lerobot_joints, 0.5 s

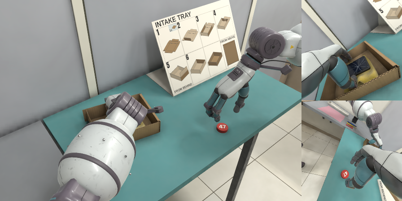R joints 55 63 -45 128 -103 62 158, 511 -178 80, 0 -2 -100, 30 95 -2, 63, tips 21 16 153, 30 99 155, 6 100 155. L joints 74 44 -71 107 23 -55 55, 756 91 24, 20 -6 -98, -94 28 -21, 74, tips 23 -25 146, 30 -120 155, 5 -119 155. Torso joints 467. Base. Camera 164 459 710, 58 -50 -65, -66 -75 -1
{"right_j1.pos": 55.1, "right_j2.pos": 62.6, "right_j3.pos": -45.0, "right_j4.pos": 127.6, "right_j5.pos": -102.8, "right_j6.pos": 61.9, "right_j7.pos": 158.3, "right_grip.pos": 53, "right_thumb_x.pos": 21.4, "right_thumb_y.pos": 16.4, "right_thumb_z.pos": 153.1, "right_index_x.pos": 30.0, "right_index_y.pos": 99.2, "right_index_z.pos": 154.6, "right_middle_x.pos": 5.9, "right_middle_y.pos": 99.8, "right_middle_z.pos": 154.8, "left_j1.pos": 74.4, "left_j2.pos": 43.7, "left_j3.pos": -70.6, "left_j4.pos": 107.1, "left_j5.pos": 22.6, "left_j6.pos": -55.1, "left_j7.pos": 54.7, "left_grip.pos": 62, "left_thumb_x.pos": 22.9, "left_thumb_y.pos": -25.0, "left_thumb_z.pos": 146.0, "left_index_x.pos": 30.1, "left_index_y.pos": -120.1, "left_index_z.pos": 154.9, "left_middle_x.pos": 5.5, "left_middle_y.pos": -119.0, "left_middle_z.pos": 154.5, "t1.pos": 467.4, "forward.pos": 0.0, "left.pos": 0.0, "turn_left.pos": 0.0}

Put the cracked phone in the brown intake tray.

{"right_j1.pos": 55.3, "right_j2.pos": 62.4, "right_j3.pos": -45.0, "right_j4.pos": 127.3, "right_j5.pos": -102.7, "right_j6.pos": 62.1, "right_j7.pos": 158.2, "right_grip.pos": 52, "right_thumb_x.pos": 21.4, "right_thumb_y.pos": 16.3, "right_thumb_z.pos": 153.1, "right_index_x.pos": 30.1, "right_index_y.pos": 99.0, "right_index_z.pos": 154.6, "right_middle_x.pos": 5.9, "right_middle_y.pos": 99.7, "right_middle_z.pos": 154.9, "left_j1.pos": 74.2, "left_j2.pos": 43.6, "left_j3.pos": -70.7, "left_j4.pos": 106.6, "left_j5.pos": 22.1, "left_j6.pos": -54.6, "left_j7.pos": 54.7, "left_grip.pos": 67, "left_thumb_x.pos": 21.9, "left_thumb_y.pos": -17.5, "left_thumb_z.pos": 154.0, "left_index_x.pos": 30.3, "left_index_y.pos": -119.9, "left_index_z.pos": 154.8, "left_middle_x.pos": 5.5, "left_middle_y.pos": -119.3, "left_middle_z.pos": 154.5, "t1.pos": 466.7, "forward.pos": 0.0, "left.pos": 0.0, "turn_left.pos": 0.0}
